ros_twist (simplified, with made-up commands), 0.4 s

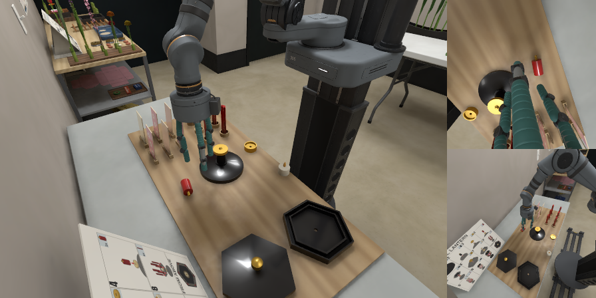R 595 87 127, 2 12 -99, 96 29 5, 66. Base. Camera 808 582 594, -39 -67 -63, -85 53 -3

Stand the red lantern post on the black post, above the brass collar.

twist: {linear: {x: 0.122, y: 0.033, z: -0.109}, angular: {x: -0.20, y: 0.05, z: 0.00}}
gripper: {position: 0.066}
cmd_vel: {linear: {x: 0.000, y: 0.000}, angular: {z: 0.000}}
